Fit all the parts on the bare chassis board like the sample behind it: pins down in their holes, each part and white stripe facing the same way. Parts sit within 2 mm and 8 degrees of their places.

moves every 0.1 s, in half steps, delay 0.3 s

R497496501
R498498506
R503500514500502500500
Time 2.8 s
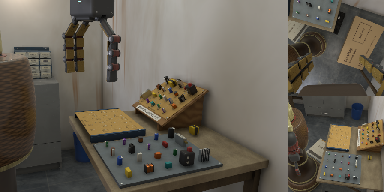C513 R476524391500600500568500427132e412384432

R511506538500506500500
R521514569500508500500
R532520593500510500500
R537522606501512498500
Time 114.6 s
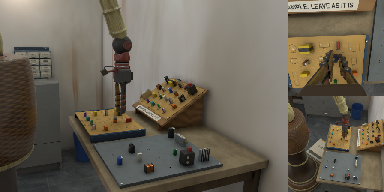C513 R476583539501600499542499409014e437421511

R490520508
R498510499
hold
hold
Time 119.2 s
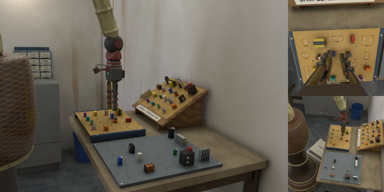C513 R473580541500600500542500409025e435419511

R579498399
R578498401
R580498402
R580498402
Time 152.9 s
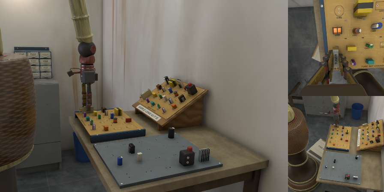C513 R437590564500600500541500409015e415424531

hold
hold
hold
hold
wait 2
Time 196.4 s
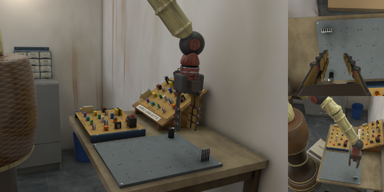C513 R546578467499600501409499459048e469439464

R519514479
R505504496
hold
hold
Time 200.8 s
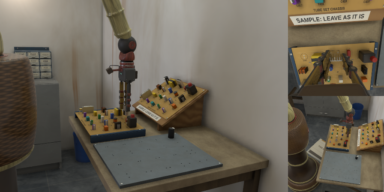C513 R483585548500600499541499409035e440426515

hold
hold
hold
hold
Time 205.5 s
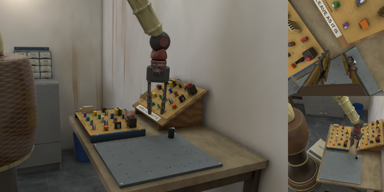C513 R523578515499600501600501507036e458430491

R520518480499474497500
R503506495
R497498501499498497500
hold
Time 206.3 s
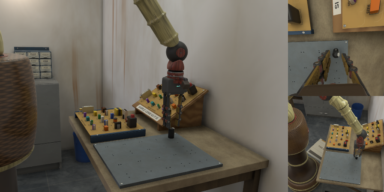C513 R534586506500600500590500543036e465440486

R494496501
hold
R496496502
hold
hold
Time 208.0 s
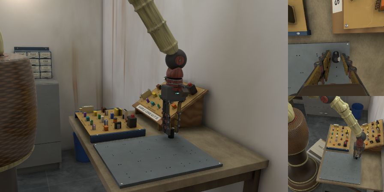C513 R534593506500600500591500542027e466445487

hold
R496492499
R496484499500502500500
R494464506500508500500
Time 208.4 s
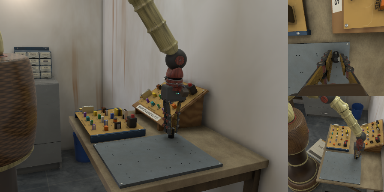C513 R534593506500600500591500542023e466446487

R484446513500518500500
R463436533500544500500
R446436553500568500500
R434440567500586500500
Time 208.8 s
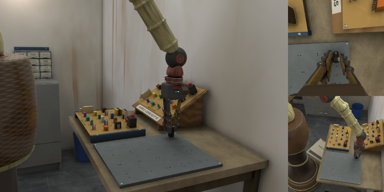C513 R533588507500600500592500538023e464440487

R430444573500594500500
R427456574501598503500
R425472573501598503500
R425488573502598501500
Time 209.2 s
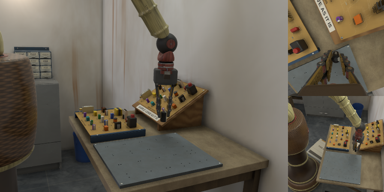C513 R522576519501600500599499486023e454426495

R427494574502600501500
R427496574502600501500
R427498574502598501500
R425498573502598501500
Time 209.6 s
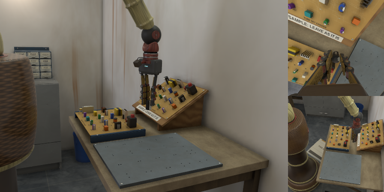C513 R506571535501600499564499423023e446421504

R425498573503600499500
R428502572503600499500
R428510572502598501500
R429522571502598501500
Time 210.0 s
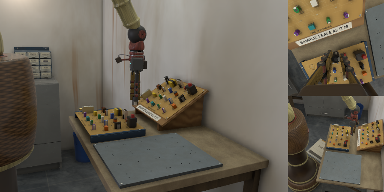C513 R491571551500600499496499400023e437419513

R431532567502594501500
R443538553502578501500
R460538538503558499500
R479536517503532499500
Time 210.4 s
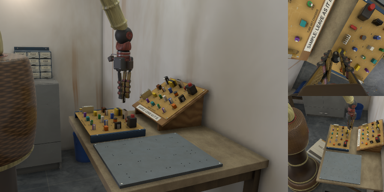C513 R475575567500600499430499428023e430423524

R492530504503512499500
R499518497
R502508497
hold
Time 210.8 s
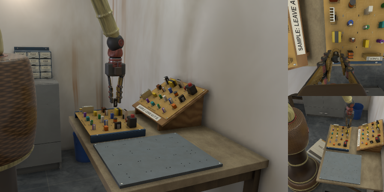C513 R468584575500600499410500457023e429429530

hold
hold
hold
hold
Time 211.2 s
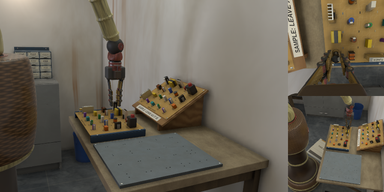C513 R468586575500600500409500458023e429430530

R502496494
hold
hold
hold
R499498497
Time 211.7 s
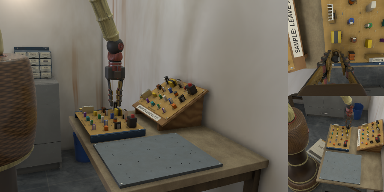C513 R468586575500600500409500458023e429430530

R501500496500502500500
R499502494500504500500
R498502496
R497500498
R498498496
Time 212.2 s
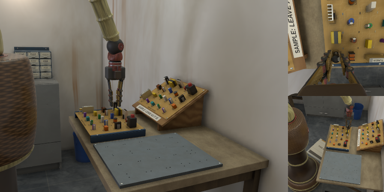C513 R468586574500600500409500459023e430431530

R500496493
R502496494
R502498497
R503498499
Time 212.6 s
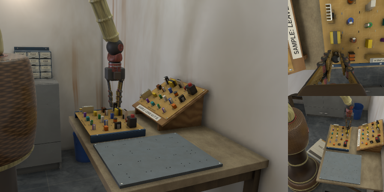C513 R468587574501600500409501459023e430431530

R500500500
R499504497
R499506497
hold
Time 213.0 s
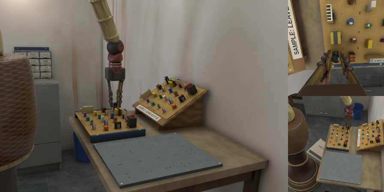C513 R469587574500600500409500459023e430431530

hold
R499496497
hold
hold
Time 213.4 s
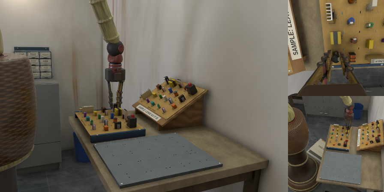C513 R468588574500600500409500459023e430432530

hold
R499496497500500500511
hold
hold
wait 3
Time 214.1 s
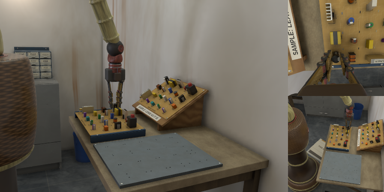C513 R468588574500600499409500459025e430432530

R499494497
R499484497
R499464497
R499436497
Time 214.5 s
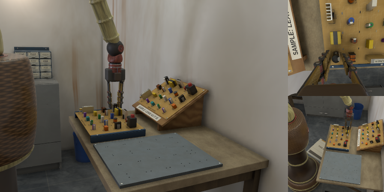C513 R468588574500600499409500459034e430432530

R499416497502500501540
R498406496500500500540
R491406492499500502540
R481406490499500502540
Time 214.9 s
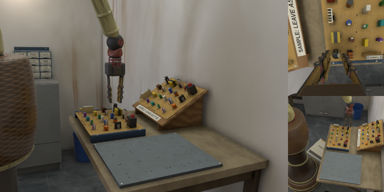C513 R468576574500600500409500459034e427423527

R472414488499500502540
R467436485500500500540
R465462484500500500540
R471486486499500502540
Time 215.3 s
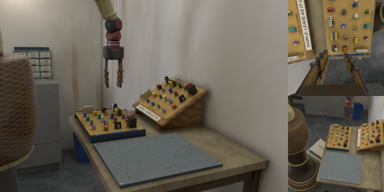C513 R464557573500600500409500459056e420409520

R482498491499500502540
R493502496499500502540
R498500496499500502540
hold
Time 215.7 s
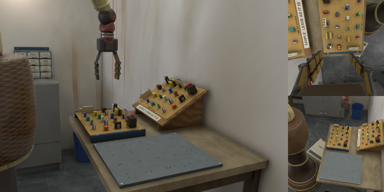C513 R458553570500600500409500459092e416404518

hold
hold
hold
hold
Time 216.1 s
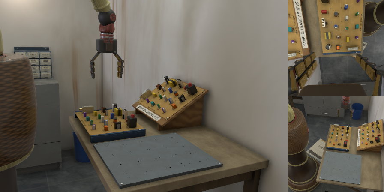C513 R458553570500600499409500459126e416404518

hold
hold
hold
hold
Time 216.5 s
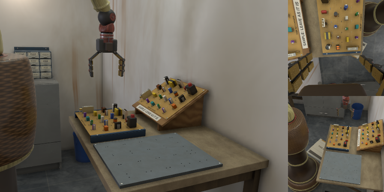C513 R458553570500600499409499459132e416404518

hold
hold
hold
hold
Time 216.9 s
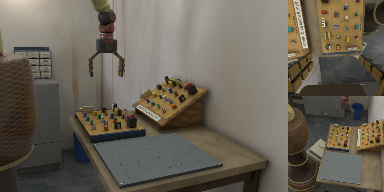C513 R458553570500600499409499459132e416404518

hold
hold
hold
hold
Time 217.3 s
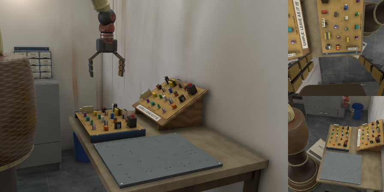C513 R458553570500600499409499459132e416404518

done
